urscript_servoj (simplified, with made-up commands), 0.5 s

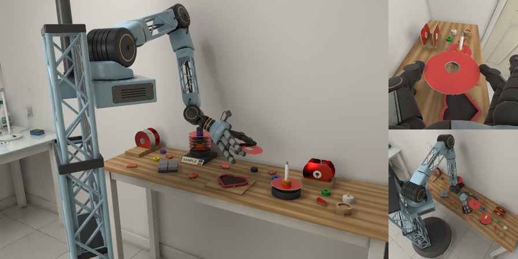R joints -42 72 -21 129 69 -48 118, 577 -74 967, 54 -72 -45, -80 -60 0, 117, tips 0 -73 176, 30 116 164, 0 67 178, -30 116 165. Torso joints 757. Camera -195 -1181 1403, 42 87 -25, 90 -44 -3
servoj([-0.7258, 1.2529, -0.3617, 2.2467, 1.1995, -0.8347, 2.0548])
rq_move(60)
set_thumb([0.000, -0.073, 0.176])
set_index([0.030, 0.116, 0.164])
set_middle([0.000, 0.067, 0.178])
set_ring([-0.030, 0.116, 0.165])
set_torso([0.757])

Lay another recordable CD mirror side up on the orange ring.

servoj([-0.6052, 1.3696, -0.4744, 2.0765, 1.3012, -0.8217, 1.9641])
rq_move(85)
set_thumb([0.000, -0.071, 0.176])
set_middle([0.000, 0.063, 0.178])
set_ring([-0.030, 0.116, 0.164])
